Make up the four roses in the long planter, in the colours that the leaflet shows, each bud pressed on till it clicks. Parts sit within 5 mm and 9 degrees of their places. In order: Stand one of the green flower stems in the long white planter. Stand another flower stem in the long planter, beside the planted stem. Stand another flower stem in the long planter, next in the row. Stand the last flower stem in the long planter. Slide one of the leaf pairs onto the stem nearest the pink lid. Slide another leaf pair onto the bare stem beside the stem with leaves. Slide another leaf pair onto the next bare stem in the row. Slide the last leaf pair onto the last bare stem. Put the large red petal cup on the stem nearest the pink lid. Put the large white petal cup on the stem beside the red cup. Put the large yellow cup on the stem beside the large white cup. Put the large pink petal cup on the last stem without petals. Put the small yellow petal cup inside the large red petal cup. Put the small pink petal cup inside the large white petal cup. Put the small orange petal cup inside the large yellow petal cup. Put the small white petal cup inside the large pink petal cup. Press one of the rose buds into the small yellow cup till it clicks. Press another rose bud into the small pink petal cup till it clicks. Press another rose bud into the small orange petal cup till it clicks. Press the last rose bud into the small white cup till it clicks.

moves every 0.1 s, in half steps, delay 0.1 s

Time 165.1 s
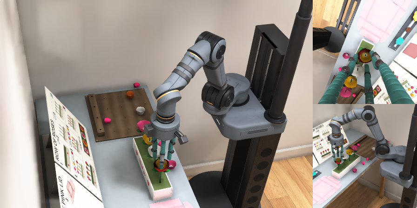C540 R510790525499600498491498400041e548696571

R547506565478558507500
R549520568476562507500
R539544556480552506500
R530562539487536505500
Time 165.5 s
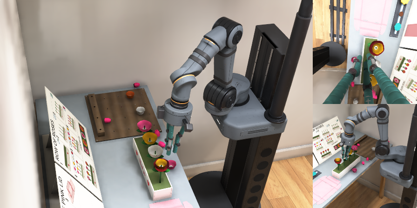C540 R519793539489598483451479415019e566692588

R516560522495520503500e516500481
R506546510500508500500e510500453
R505538503500502500500e505502448
R503536503500502500500e497504456
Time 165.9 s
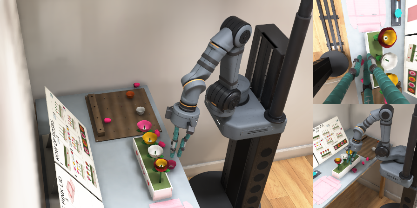C540 R522805543485597480441475424019e568693581

R503544503500502500500e485508458
R500560500e465516456
R500568500e456526458
R500560502e468528469
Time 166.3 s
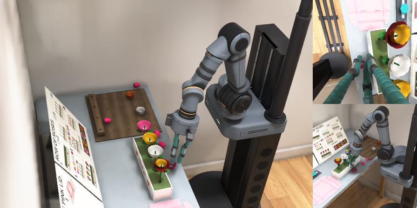C540 R523818543485597480439475425019e561696572

R502544502
R502530502
R500518500
hold
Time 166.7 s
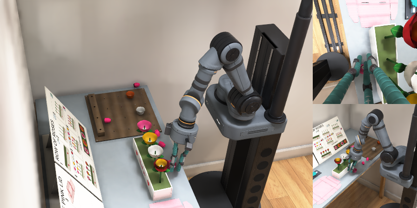C540 R523825544484597480440475424020e559701569

hold
hold
R500500500
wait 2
R503484503
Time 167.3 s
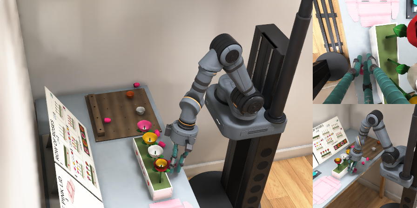C540 R523825544484597480440475424019e559701569

R505468507
R506456510e536474522
R508450510e552480526
R510456512e549484521
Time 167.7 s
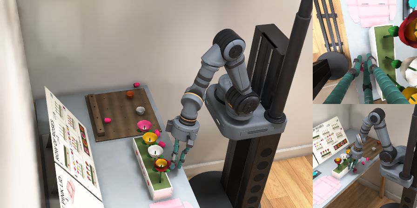C540 R524818545484597480440474424019e566696573

R506468510e536490514
R501480506e525496507
R502488502
R502494500
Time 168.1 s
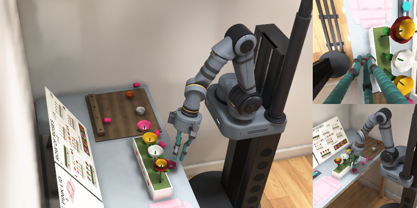C540 R525811547484597480440474425019e572695575

R500498500
hold
hold
hold
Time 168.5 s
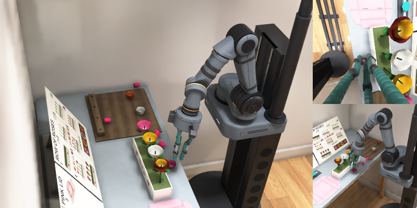C540 R525811547484597480440474424019e573695575

R500500500502488502531
R500500502503472503500
R499500506505452503500e496508501
R498500508507438504500
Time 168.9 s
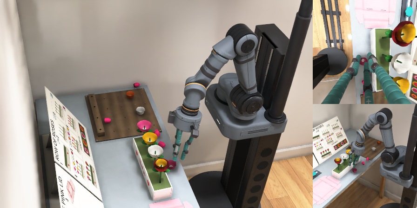C540 R525811547487597479457475413035e572695576

R502500509509430504500
R498502508509428506500
R496502507509426506500
R500500508509426504500
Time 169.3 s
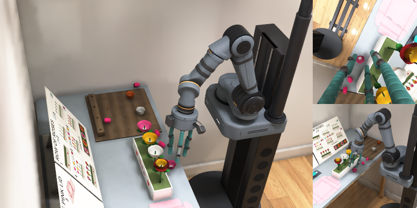C540 R525811549493598480509481402051e569696575

R500500510509428504500
R498502510509428504500
R498502510509426504500
R500500508507426504500
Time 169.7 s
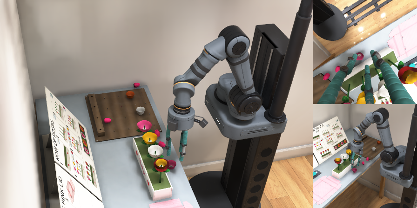C540 R525811551500599486559489420050e565696574

R498500508507428506500
R498502510509428506500
R498502510509428504500
R498502508509426504500
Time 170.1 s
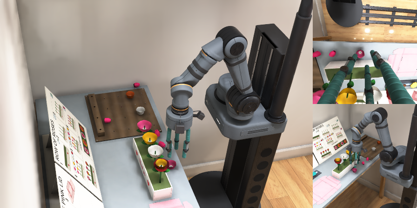C540 R524811553502600493595496469050e563697573

R496506509509426504500e500506492
R494514509509430506500
R490532508507446504500
R487550505503462503500
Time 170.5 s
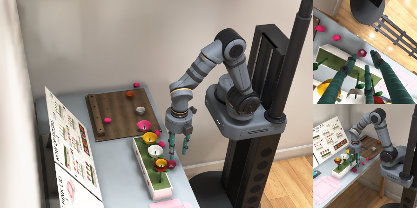C540 R523815555500600499599500512050e560698571

R485552503502480500500
R489542502
R494530501500500502500
R496520501
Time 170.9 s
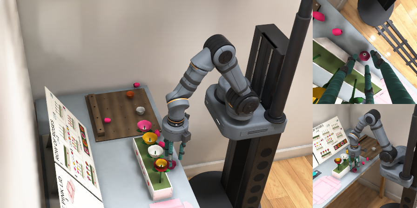C540 R521824555500600501598500521051e552703568

hold
hold
R500500500
hold
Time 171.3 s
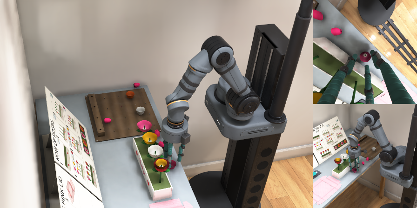C540 R520825555500600500598500521051e551703568

hold
hold
R500510498
R502522498
R500524498
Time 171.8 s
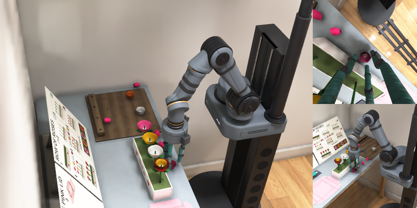C540 R520828555500600500598500520051e550704567

R500516500
R500508500
hold
hold
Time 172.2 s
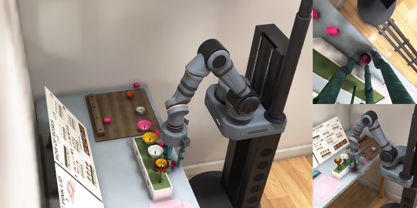C540 R521830555500600500598500521051e548706566

R500500500500500500482
hold
hold
hold
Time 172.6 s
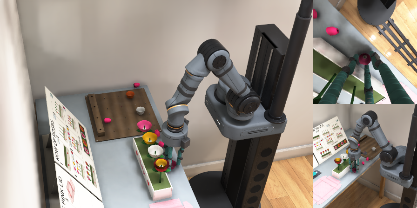C540 R521830555500600500598500521038e548706566

hold
hold
R500500500500500500494
hold
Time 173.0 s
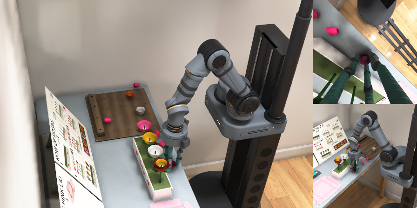C540 R521830555500600500598500521036e548706566

hold
hold
hold
R500478500
R500454500
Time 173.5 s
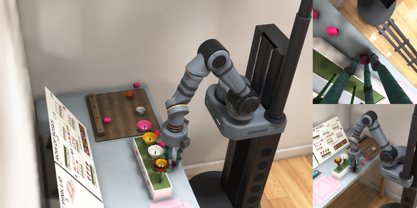C540 R520828555499600500598500521036e550705567

R500430502
R500414502
R500406500
R498406498
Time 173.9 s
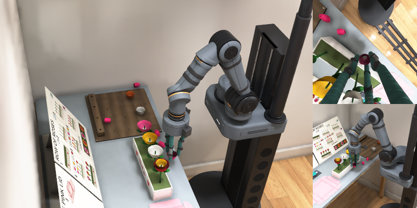C540 R521811555499600500598501521036e561697572

R495406497
R488408491
R472418478
R455432464
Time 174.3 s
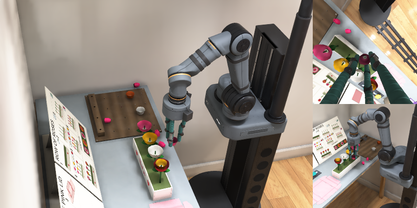C540 R517789552499600500598501521036e567694575

R439460450e449514471
R434486445
R445504453
R458510466
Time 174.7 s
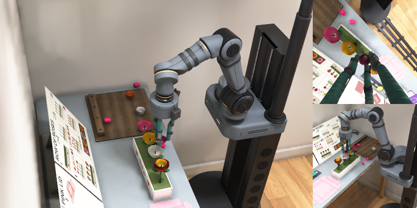C540 R506786542501600501598499521036e555698569

R474508478
R485504484
R491502492
hold
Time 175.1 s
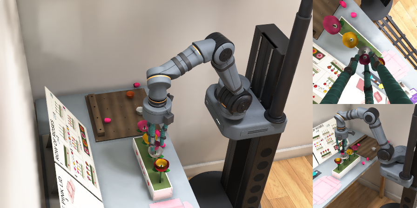C540 R502787539500600500598500521036e551699567

hold
hold
hold
R502502502
R503504505
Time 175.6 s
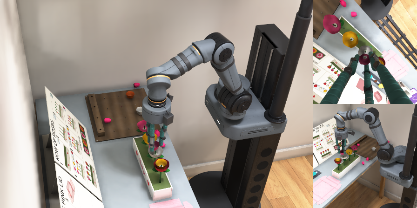C540 R502788539500600500598500521036e551699567

R505506505
R505508505
R505508507
R503508507
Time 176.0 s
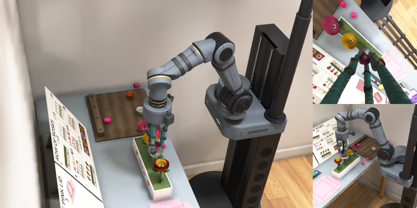C540 R503789540500600500598500521036e552699568

R503508505
R503510503
R502512500
R500510500
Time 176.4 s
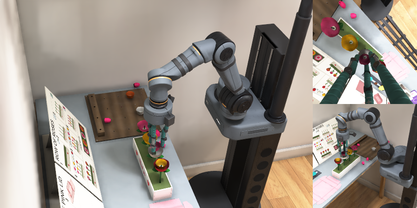C540 R503791541500600500598500521036e552699568

R500510500
R500512500
R500512500
R500510500
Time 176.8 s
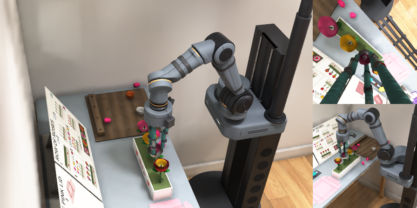C540 R503794541500600500598500521036e552700567

R500508500
hold
hold
hold
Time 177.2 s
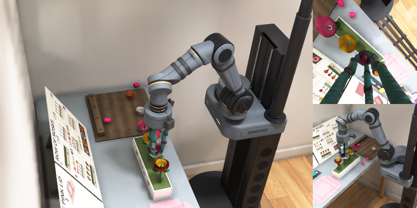C540 R503795541500600500598500521036e552700567

R500500500500500500510
R500500500500500500509
hold
hold
hold
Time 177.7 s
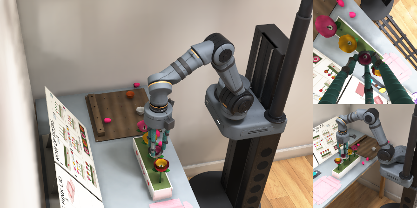C540 R503795541500600500598500521045e552700567

hold
R500478500
R500452502
R498428510500502500500
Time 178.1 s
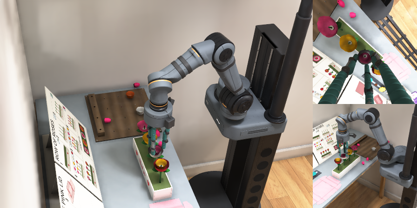C540 R503790541500600500598500521045e553699568

R495422522500504500506
R486448556500510498500
R476486591500514498500
R472516613500516498500
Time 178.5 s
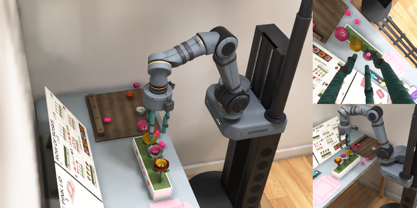C540 R500779553500600500599501515051e554696575

R473532617500516498500
R473538617502516498500e481502531
R473540615502516500500
R473540615502516500500
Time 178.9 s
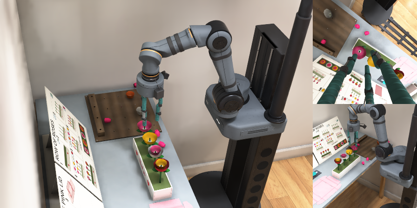C540 R494787578500600499600500503051e550696582

R473538617502518500500
R471538616502518500500
R473538615502516500500
R473538615502516500500
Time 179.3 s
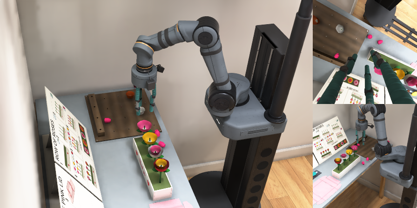C540 R488795603500600500599500490051e540697592

R473540615502516500500
R471540614502516500500
R471538614502516500500e445530564
R473538615502518500500
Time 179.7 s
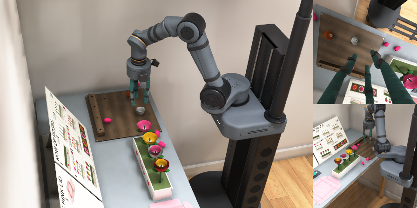C540 R482804628501600500598499478051e528702606

R473538615502518502500
R471538616502516502500
R471538614502516502500
R474538603502514502500
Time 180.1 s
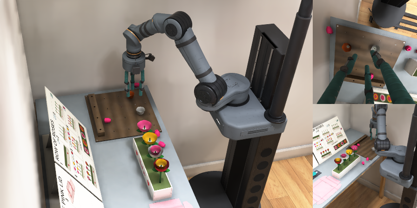C540 R476812653501600500594499465051e517709623

R479536588502512502500
R485538558502508500500
R490538528502504500500
R494530507502502502500
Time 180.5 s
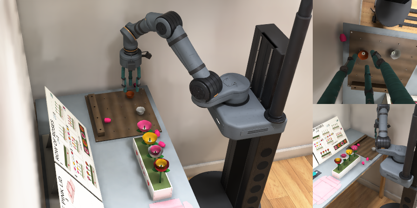C540 R473821666501600500591499460051e510716634

R498518500
R500508500
hold
hold
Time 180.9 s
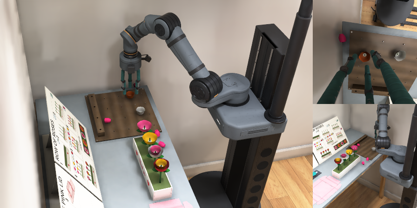C540 R472823667500600500591500459051e510717635

hold
hold
R498512500
R498524502
R498526502
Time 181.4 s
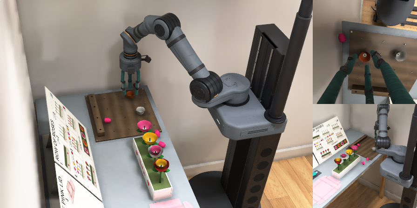C540 R472826667500600500591500459051e509719635

R500518500
hold
R500502498
hold
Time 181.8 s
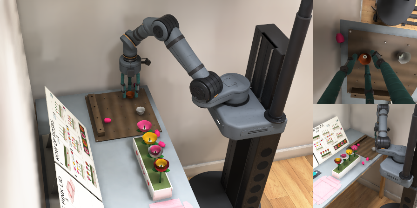C540 R472828667500600500591500459051e508720636

R500500500500500500482
hold
hold
hold
hold
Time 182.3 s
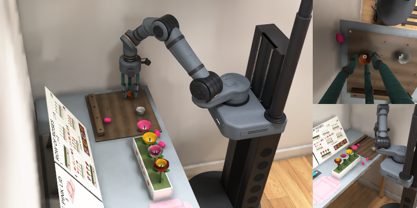C540 R472828667500600500591500459038e509720636

hold
hold
R500500500500500500494
hold
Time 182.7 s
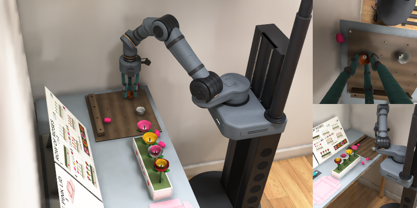C540 R472828667500600500591500459037e509720636

hold
hold
hold
R500476500
R501450496
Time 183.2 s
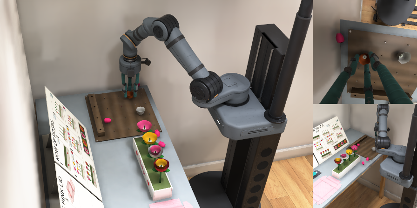C540 R472826667500600500591500459036e509719635

R506430475e523466468
R511424447e534460446
R519432414
R524448391
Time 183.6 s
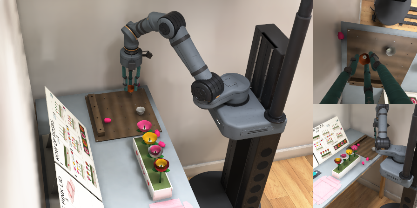C540 R474811656499600500591501459036e516710624

R526458381
R527458377
R527458377
R525458376
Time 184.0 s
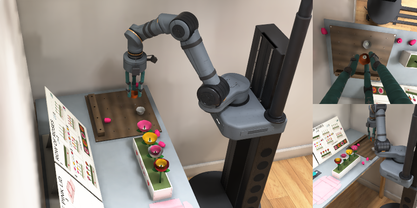C540 R480802630499600501591501459036e528702606

R524458378
R526460379
R527460377
R525458376
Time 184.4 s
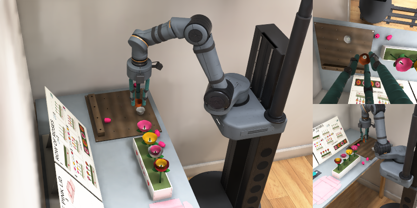C540 R486792601500600501591501459036e539697592

R524458378
R524458380
R524458378
R524462380e526504456
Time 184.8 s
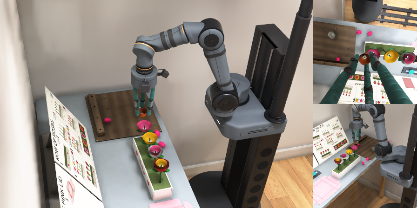C540 R492782574500600501591500459036e548696583

R523476386
R520494400
R512518435
R505536468
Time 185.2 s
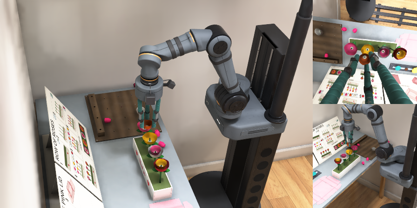C540 R495782557501600501591500459036e550697575

R502536492
R500524500500500502500
R500510500
hold
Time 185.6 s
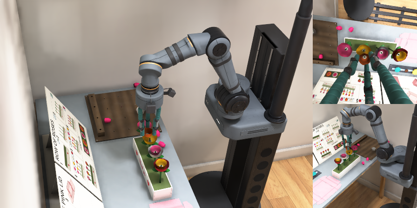C540 R495787556500600500591500459036e549698574

hold
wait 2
R502502502
R503504505
R505506505
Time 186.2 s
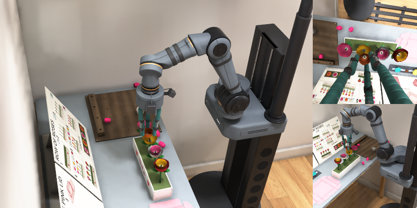C540 R496788556500600500591500459036e550698574

R507506506
R507506506
R507506506
R505508505
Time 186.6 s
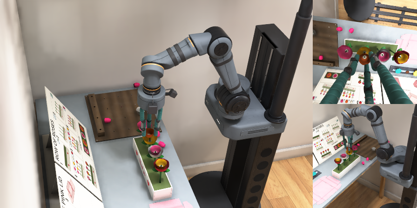C540 R497789558500600500591500459036e551698574

R503508503
R503510503
R502510502
R500510502
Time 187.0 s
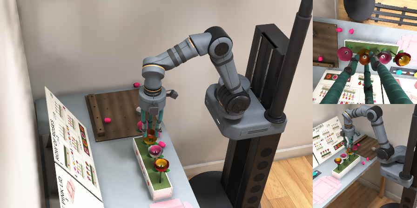C540 R498791558500600500591500459036e551698574

R500510500
R500510500
R500510500
R500510500
